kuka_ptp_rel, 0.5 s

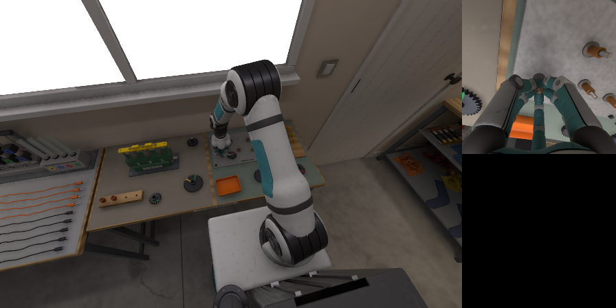R joints -12 44 104 0 32 138, 572 106 41, 0 0 -100, -59 -81 0, 11, tips 0 -12 146, 12 -4 146, 8 11 146, -8 11 146, -12 -4 146. Torso joints 772. Base. Head -12 56. Camera 13 173 854, 54 -12 -83, -21 -98 0

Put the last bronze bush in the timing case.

PTP_REL {A1 -0.02, A2 1.44, A3 -0.42, A4 -0.01, A5 -1.02, A6 0.03}
GRIP(0.0)
